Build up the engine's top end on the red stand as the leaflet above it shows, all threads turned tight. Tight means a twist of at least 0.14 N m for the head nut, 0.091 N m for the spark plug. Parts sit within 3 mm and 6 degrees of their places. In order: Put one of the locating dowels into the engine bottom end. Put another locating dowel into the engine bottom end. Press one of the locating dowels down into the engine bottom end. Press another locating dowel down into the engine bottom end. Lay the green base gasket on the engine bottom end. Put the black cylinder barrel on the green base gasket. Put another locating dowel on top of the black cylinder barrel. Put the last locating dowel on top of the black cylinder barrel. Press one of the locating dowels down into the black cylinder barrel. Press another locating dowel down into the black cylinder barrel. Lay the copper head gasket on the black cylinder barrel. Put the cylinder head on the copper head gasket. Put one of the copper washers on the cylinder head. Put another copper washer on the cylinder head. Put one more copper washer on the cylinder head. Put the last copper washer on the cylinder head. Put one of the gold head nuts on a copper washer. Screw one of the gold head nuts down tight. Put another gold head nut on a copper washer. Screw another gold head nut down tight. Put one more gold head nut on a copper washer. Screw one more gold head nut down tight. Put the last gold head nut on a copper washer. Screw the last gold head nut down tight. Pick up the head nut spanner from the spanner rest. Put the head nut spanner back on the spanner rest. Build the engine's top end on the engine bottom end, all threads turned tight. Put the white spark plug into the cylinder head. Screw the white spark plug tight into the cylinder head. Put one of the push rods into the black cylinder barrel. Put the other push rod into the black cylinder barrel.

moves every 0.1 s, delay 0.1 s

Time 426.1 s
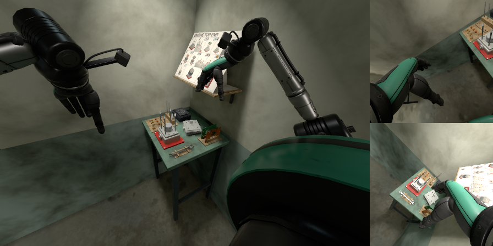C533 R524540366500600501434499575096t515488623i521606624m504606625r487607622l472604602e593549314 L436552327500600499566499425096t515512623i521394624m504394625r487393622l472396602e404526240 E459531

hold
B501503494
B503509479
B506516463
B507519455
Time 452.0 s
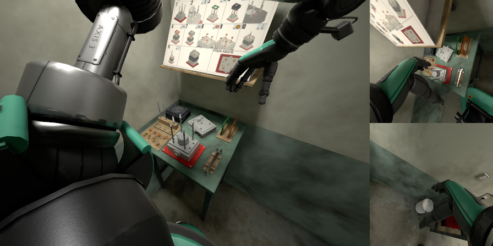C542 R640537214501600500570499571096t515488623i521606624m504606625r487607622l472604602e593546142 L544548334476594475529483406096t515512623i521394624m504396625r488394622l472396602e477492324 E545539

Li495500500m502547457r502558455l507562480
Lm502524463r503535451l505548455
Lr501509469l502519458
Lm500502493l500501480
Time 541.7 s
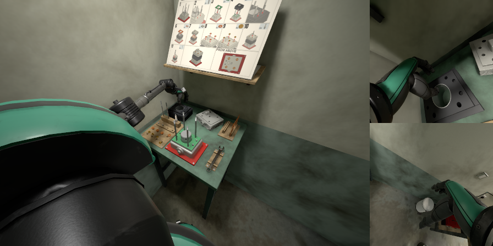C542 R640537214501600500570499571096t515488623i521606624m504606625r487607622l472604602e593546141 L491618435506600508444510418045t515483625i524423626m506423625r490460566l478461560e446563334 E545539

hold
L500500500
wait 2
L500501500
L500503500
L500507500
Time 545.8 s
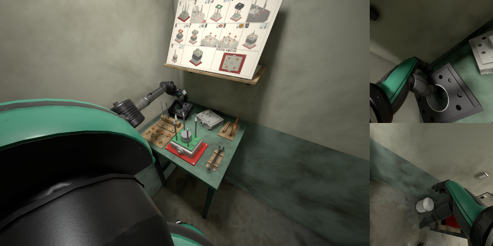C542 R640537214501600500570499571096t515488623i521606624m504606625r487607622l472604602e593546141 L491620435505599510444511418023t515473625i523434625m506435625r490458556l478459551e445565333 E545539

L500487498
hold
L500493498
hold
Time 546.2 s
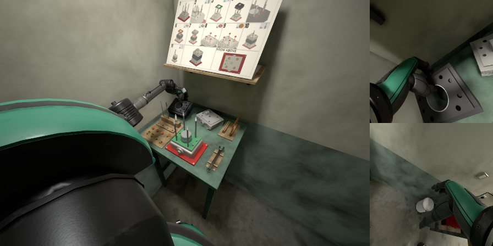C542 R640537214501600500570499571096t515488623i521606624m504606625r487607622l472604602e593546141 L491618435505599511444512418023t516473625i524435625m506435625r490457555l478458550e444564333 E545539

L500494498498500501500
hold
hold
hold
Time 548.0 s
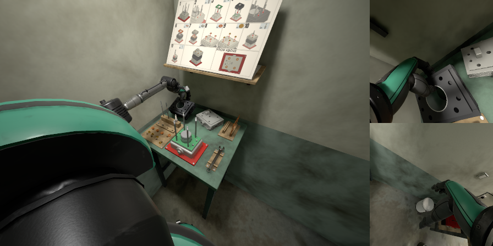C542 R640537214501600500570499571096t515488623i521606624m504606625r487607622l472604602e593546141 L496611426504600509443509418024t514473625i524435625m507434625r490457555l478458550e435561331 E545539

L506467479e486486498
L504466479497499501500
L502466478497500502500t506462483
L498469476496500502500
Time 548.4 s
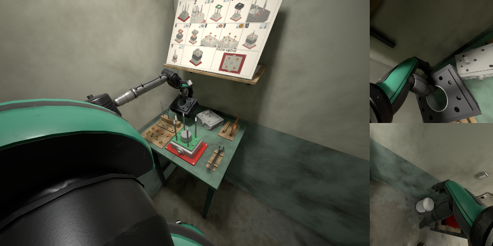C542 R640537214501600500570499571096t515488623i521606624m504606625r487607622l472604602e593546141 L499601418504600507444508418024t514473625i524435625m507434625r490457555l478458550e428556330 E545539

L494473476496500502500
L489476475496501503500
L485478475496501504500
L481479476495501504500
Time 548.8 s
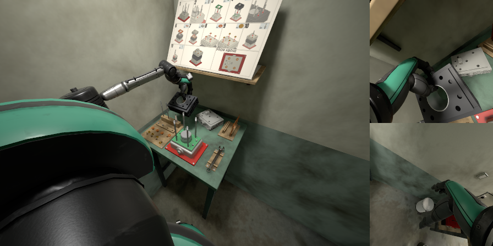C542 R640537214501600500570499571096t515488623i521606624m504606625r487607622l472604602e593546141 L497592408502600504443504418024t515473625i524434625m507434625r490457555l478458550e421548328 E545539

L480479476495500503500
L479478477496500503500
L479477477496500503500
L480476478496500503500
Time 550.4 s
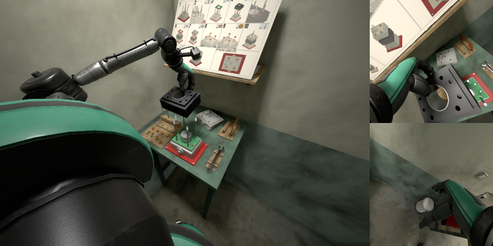C542 R640537214501600500570499571096t515488623i521606624m504606625r487607622l472604602e593546141 L498569376491599488443485419024t515473625i524434625m507433625r490457555l478458550e415538325 E545539

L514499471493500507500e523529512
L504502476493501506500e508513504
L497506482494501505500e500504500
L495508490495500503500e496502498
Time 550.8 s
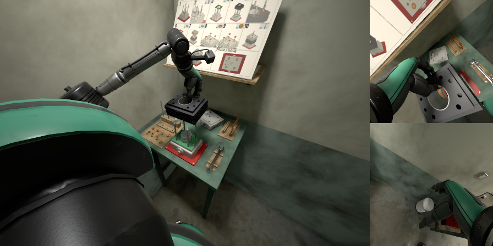C542 R640537214501600500570499571096t515488623i521606624m504606625r487607622l472604602e593546141 L504570366484597482444476420025t516473625i524433626m507433625r490457555l478458550e422547329 E545539

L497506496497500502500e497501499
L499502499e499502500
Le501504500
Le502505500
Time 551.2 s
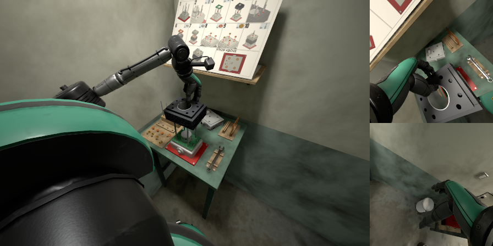C542 R640537214501600500570499571096t515488623i521606624m504606625r487607622l472604602e593546141 L503574363482596480444473421025t516473625i524433626m507433625r490457555l478458550e420546328 E545539

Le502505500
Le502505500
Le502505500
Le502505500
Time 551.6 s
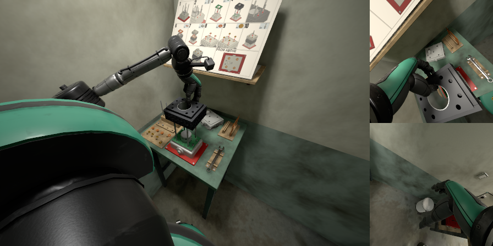C542 R640537214501600500570499571096t515488623i521606624m504606625r487607622l472604602e593546141 L503574363482596480444473421025t516473625i524433626m507433625r490457555l478458550e420546328 E545539

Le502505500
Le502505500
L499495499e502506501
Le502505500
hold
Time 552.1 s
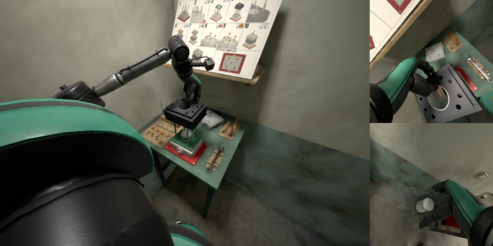C542 R640537214501600500570499571096t515488623i521606624m504606625r487607622l472604602e593546141 L503575364482596480444473421025t516473625i524433626m507433625r490457555l478458550e420546328 E545539

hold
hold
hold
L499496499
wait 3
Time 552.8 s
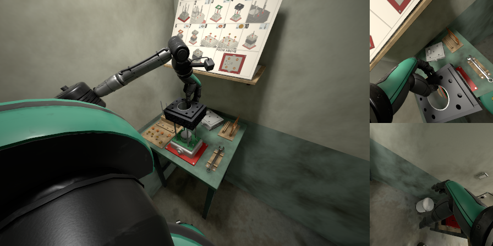C542 R640537214501600500570499571096t515488623i521606624m504606625r487607622l472604602e593546141 L503575364482596480444473421025t516473625i524433626m507433625r490457555l478458550e420547328 E545539

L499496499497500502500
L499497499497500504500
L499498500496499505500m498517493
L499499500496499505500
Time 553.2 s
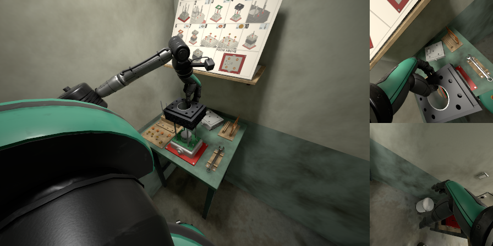C542 R640537214501600500570499571096t515488623i521606624m504606625r487607622l472604602e593546141 L502575364481596478445471422025t516473625i524433626m507433625r490457555l478458550e422548329 E545539

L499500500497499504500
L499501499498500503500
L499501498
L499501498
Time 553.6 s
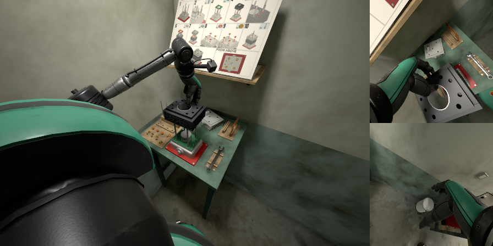C542 R640537214501600500570499571096t515488623i521606624m504606625r487607622l472604602e593546141 L502577364477594476447467422025t516472625i524433626m506433625r490457555l478458550e424550330 E545539

L499500499
L499499499
L499497499
hold
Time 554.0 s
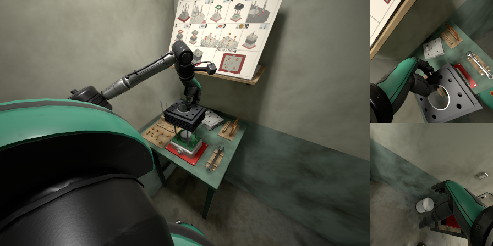C542 R640537214501600500570499571096t515488623i521606624m504606625r487607622l472604602e593546141 L502579364477594476447467422025t516472625i524432626m506433625r490457555l478458550e424550329 E545539

Lt503463484
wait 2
L500500499
L500506499
L499515499498501502500
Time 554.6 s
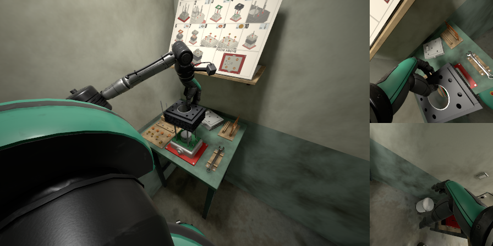C542 R640537214501600500570499571096t515488623i521606624m504606625r487607622l472604602e593546141 L502579364477594476447467422025t516472625i524432626m506432625r490457555l478458550e423550329 E545539

L499521499
L499524499
L499524499499501501500t502464484
L499522499
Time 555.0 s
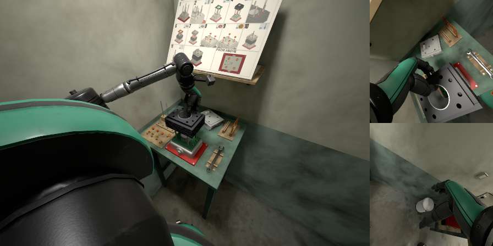C542 R640537214501600500570499571096t515488623i521606624m504606625r487607622l472604602e593546141 L502589364476594476446466423025t516472625i524432626m506432625r490457555l478458550e422551328 E545539

L499520499498501501500
L499515499
L499510499
L500506499
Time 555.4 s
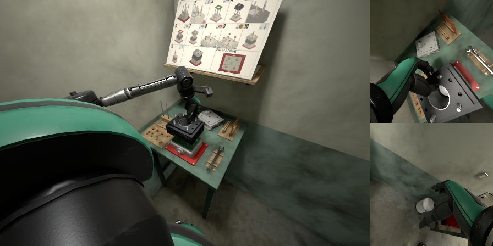C542 R640537214501600500570499571096t515488623i521606624m504606625r487607622l472604602e593546141 L502599364476594476445466424025t516472625i524432626m506432625r490457555l478458550e420552327 E545539

L499505499
L500507499
L500508499
L500508499t501464484
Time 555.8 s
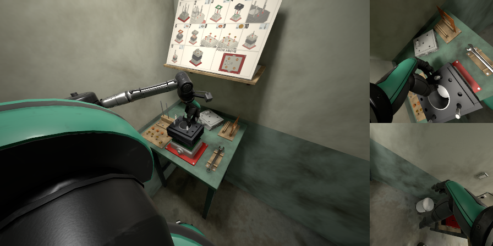C542 R640537214501600500570499571096t515488623i521606624m504606625r487607622l472604602e593546141 L502603364476594476445466424025t516472625i524432626m506432625r490457555l478458550e420553327 E545539

L499505500
L499503499
L499502499
L499501499
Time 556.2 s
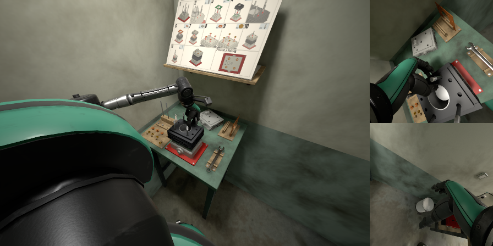C542 R640537214501600500570499571096t515488623i521606624m504606625r487607622l472604602e593546141 L502608364476594476445466424025t516472625i524432626m506432625r490457555l478458550e420554326 E545539

L499500499
L500499499
L500498499
hold
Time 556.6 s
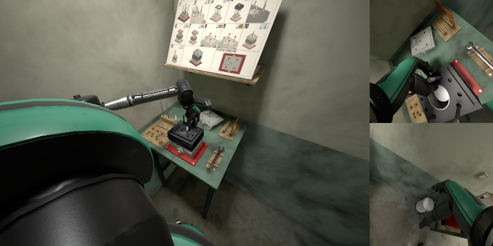C542 R640537214501600500570499571096t515488623i521606624m504606625r487607622l472604602e593546141 L502610364476594476445466424025t516472625i524432626m506432625r490457555l478458550e420555326 E545539

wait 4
L499497500t500464484
hold
hold
L498501499500500500500t499472490i498515496m500513495
Lt499490498i499505499m500505499
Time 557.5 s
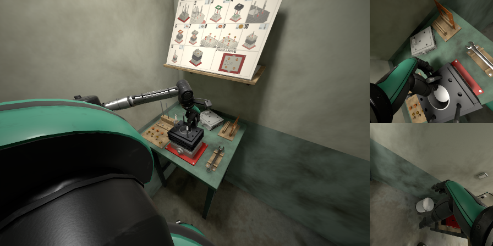C542 R640537214501600500570499571096t515488623i521606624m504606625r487607622l472604602e593546141 L502610364476594476445466424025t516472625i524432626m506432625r490457555l478458550e420555326 E545539

Lt500501500i500499500m500499500
Lt500501500i500499500m500499500
Lt500501500i500499500m500498500
Lt500502500i500498500m500498500
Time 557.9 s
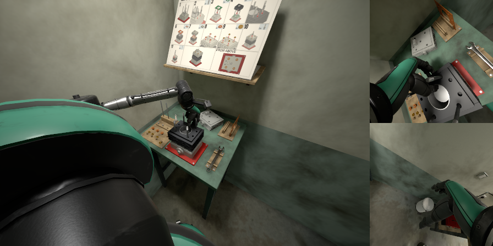C542 R640537214501600500570499571096t515488623i521606624m504606625r487607622l472604602e593546142 L502610364476594477445467423029t516474625i524430626m506431626r490457555l478458550e420554326 E545539

Lt500507500i500495500m500495500r500501501l500501501
Lt499508499i500492499m500492499r500501502l501503503
Lt499505499i500495499m500494499r500502506l500501504
Li500500499m500499500r500501504l501501503
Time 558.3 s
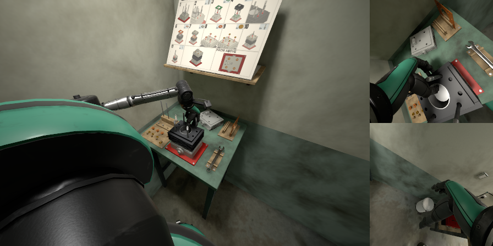C542 R640537214501600500570499571096t515488623i521606624m504606625r487607622l472604602e593546141 L502610364476594476445466424040t516480625i524425626m506425625r490458557l478460552e420555326 E545539

Li500503500m500502500r500503504l501500505
L500498500r500501505
L500495500l500500504
L500491500r500499503l500500502
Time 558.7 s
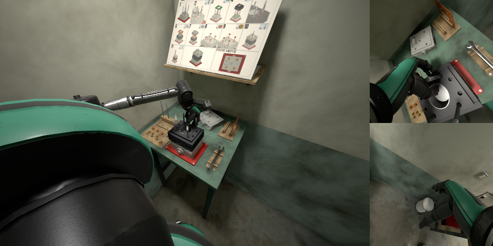C542 R640537214501600500570499571096t515488623i521606624m504606625r487607622l472604602e593546141 L502610364476594476445466424042t515482624i524425625m506424625r490461563l479461557e420555326 E545539

L500487500
L500482500
L500476500
L500468500
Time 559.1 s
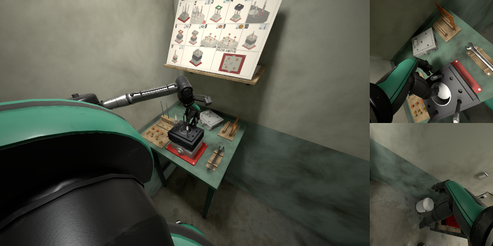C542 R640537214501600500570499571096t515488623i521606624m504606625r487607622l472604602e593546141 L502605364476594476445466424042t515482624i524425625m506425625r490460566l478461559e420553327 E545539

L500463500
L500461500
L500462500
L500471500
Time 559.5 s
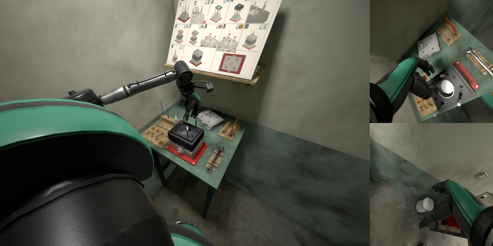C542 R640537214501600500570499571096t515488623i521606624m504606625r487607622l472604602e593546141 L502591364476594476445466423042t515482624i524425625m506425625r490460566l478461559e421551328 E545539

L500481500
L500491500
L500496500
hold
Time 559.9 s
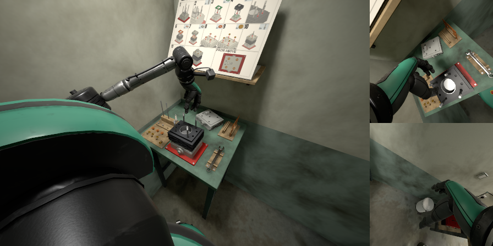C542 R640537214501600500570499571096t515488623i521606624m504606625r487607622l472604602e593546141 L502582364476594476445466423042t515482624i524425625m506425625r490460566l478461559e423551329 E545539

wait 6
L501500501
L501500502
hold
hold
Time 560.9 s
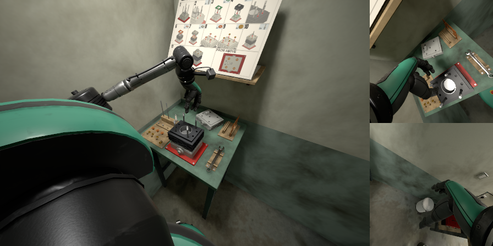C542 R640537214501600500570499571096t515488623i521606624m504606625r487607622l472604602e593546142 L502582364476594476445466424042t515482624i524425625m506425625r490460566l478461559e423551329 E545539

hold
Li500499501m500501500
Lt500506502i498492502m500510496
L500500500t500517502i496481501m499522482
Lt500525500i495475499m500528463
Lt500523497i494479496m501519459
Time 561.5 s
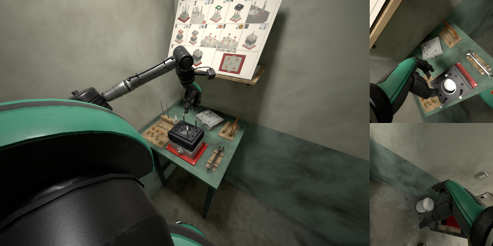C542 R640537214501600500570499571096t515488623i521606624m504606625r487607622l472604602e593546141 L502582364476594476445466424048t515489626i522415627m505437618r490460566l478461559e424551329 E545539

Li495489497m501508475
Lm500502491
Lm500500495
hold
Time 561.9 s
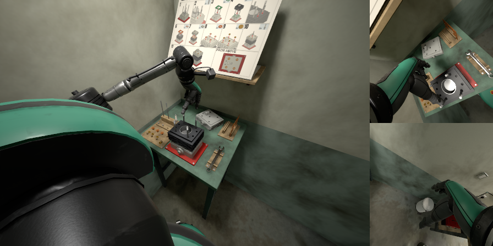C542 R640537214501600500570499571096t515488623i521606624m504606625r487607622l472604602e593546141 L502582364476594476445466424070t515512623i516396624m506457579r490460566l478461559e424551329 E545539

hold
L493503504501500500500t500490501i499505501
L485508508502500499500t500485502i499510502
L475514514503500498500t500485501i500512501
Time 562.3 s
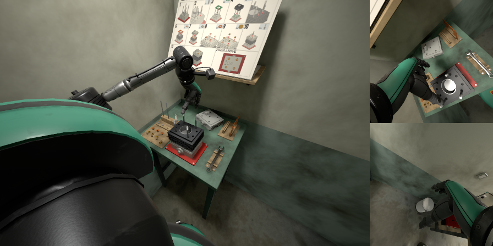C542 R640537214501600500570499571096t515488623i521606624m504606625r487607622l472604602e593546141 L501583365476594476445466423068t515509624i515396624m506456575r490460566l478461559e422550329 E545539

L471518517503501497500t500488500i500513500
L468521518504501496500t500489500i500511500e479423480
L467523518505500495500t500488500i500511500e487436479
L464525520506499493500t500488500i500512500
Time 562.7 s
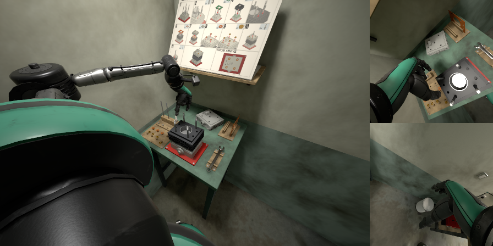C542 R640537214501600500570499571096t515488623i521606624m504606625r487607622l472604602e593546141 L491590371478596480443471423042t515491625i515413625m506456575r490460566l478461559e412528323 E545539

L464528521506500493500t500490500i500511500
L464529522506500493500t500492500i500512500
L465531522506500493500t500491500i500512500
L466532523507500493500t500497500i500506500
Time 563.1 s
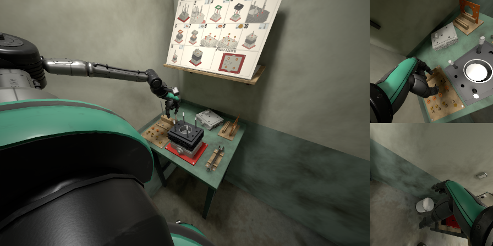C542 R640537214501600500570499571096t515488623i521606624m504606625r487607622l472604602e593546142 L476601380488598488441483421021t515478625i515427626m506456575r490460566l478461559e409515316 E545539

L468533524508500493500t500496500i500504500
L471533524508499493500t500497499i500504499m500500499
L474533524508498494500t501493498i501509498m500500497r500500498l501500498
L480532520507498495500t500499500i500502500m500501500r500500501l501500500
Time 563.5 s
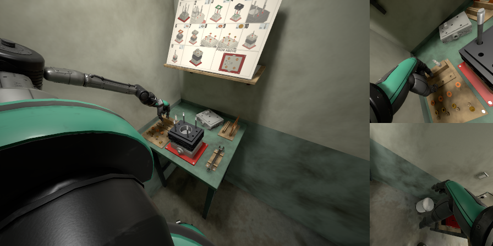C542 R640537214501600500570499571096t515488623i521606624m504606625r487607622l472604602e593546142 L464615390498600497441497420012t515473625i515435626m506456574r490460566l478461559e408519316 E545539

L486530515506499497500t500497499i500503499m500500499r500500499l500500499
L493524508t499501501i499496501m500500501r500500501l500500501
L497516503
L499508501
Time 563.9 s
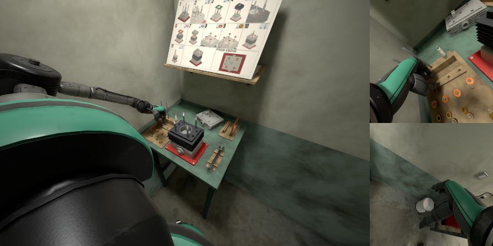C542 R640537214501600500570499571096t515488623i521606624m504606625r487607622l472604602e593546141 L458627396503600505442506419006t515469624i516439625m506457573r490460565l479461559e408527319 E545539

Lm500500501
hold
hold
hold
hold
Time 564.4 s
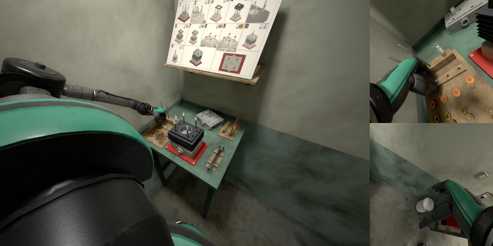C542 R640537214501600500570499571096t515488623i521606624m504606625r487607622l472604602e593546141 L458629396502600505442506419009t515471625i515436626m506457574r490460566l479461559e409529319 E545539

hold
L500501499500499499500
L500504499
L500507500
L500509500
L499509500500500499500
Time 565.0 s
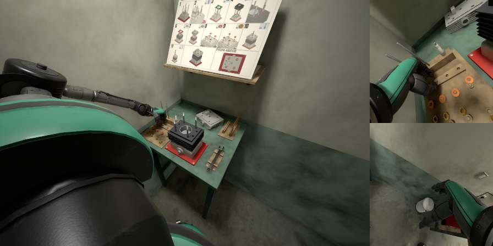C542 R640537214501600500570499571096t515488623i521606624m504606625r487607622l472604602e593546142 L458631396503600505443506418009t515471625i515436626m506457574r490460566l479461559e409530320 E545539

L500507500
L500502500
hold
Lt500496500i500504500
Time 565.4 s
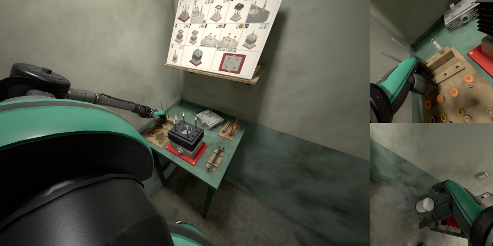C542 R640537214501600500570499571096t515488623i521606624m504606625r487607622l472604602e593546141 L458633396504600505443507418009t515471625i515436626m506457574r490460566l479461559e409532320 E545539

L500500500t501494500i501506500
Lt500494500i501506500
Lt500495500i501506500
Lt500495500i501506500
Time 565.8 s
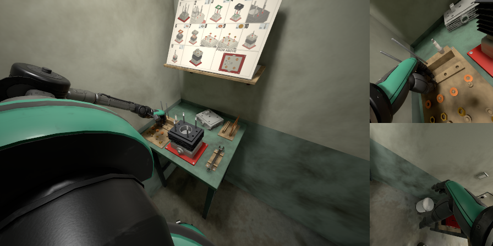C542 R640537214501600500570499571096t515488623i521606624m504606625r487607622l472604602e593546141 L458633396504600505443507418001t515465625i516441626m506457574r490460566l479461559e409532320 E545539

Lt500495500
Lt500496498i500505498m500500499
Lt501493497i501508496m500500497r500500497l500500498
hold
